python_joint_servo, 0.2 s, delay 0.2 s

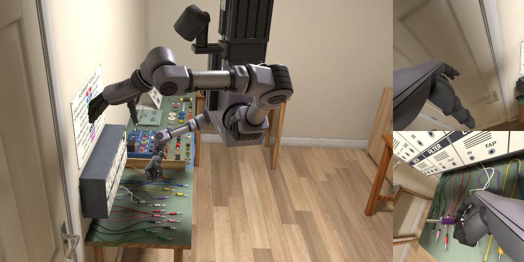R joints -22 36 98 87 -58 20, 288 -279 931, -26 88 -40, 85 0 -53, 0, tips 16 39 108, 21 53 109, 5 45 63, -12 43 56, -28 40 51. L joints 0 138 86 -22 50 164, 503 367 1621, 13 -18 -98, -98 15 -16, 96, tips 15 12 123, 26 -105 124, 5 -106 125, -16 -106 122, -40 -102 103. Torso joints 655. Base. Camera 527 1375 2103, -23 -86 -47, -97 23 4
right.servo_j([-0.392, 0.635, 1.717, 1.519, -1.019, 0.345])
right.gripper.move(0.000)
right.move_thumb(0.016, 0.039, 0.108)
right.move_index(0.021, 0.053, 0.109)
right.move_middle(0.005, 0.045, 0.063)
right.move_ring(-0.012, 0.043, 0.056)
right.move_little(-0.028, 0.040, 0.051)
left.servo_j([0.000, 2.402, 1.498, -0.387, 0.873, 2.858])
left.gripper.move(0.096)
left.move_thumb(0.015, 0.012, 0.123)
left.move_index(0.026, -0.105, 0.124)
left.move_middle(0.005, -0.106, 0.125)
left.move_ring(-0.016, -0.106, 0.122)
left.move_little(-0.040, -0.102, 0.103)
torso.move(0.655)
base.move(0.000, 0.000, 0.000)

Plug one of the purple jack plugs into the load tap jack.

right.servo_j([-0.416, 0.679, 1.706, 1.606, -0.976, 0.919])
right.move_thumb(0.016, 0.046, 0.104)
right.move_index(0.020, 0.045, 0.105)
right.move_ring(-0.012, 0.042, 0.056)
right.move_little(-0.027, 0.040, 0.051)
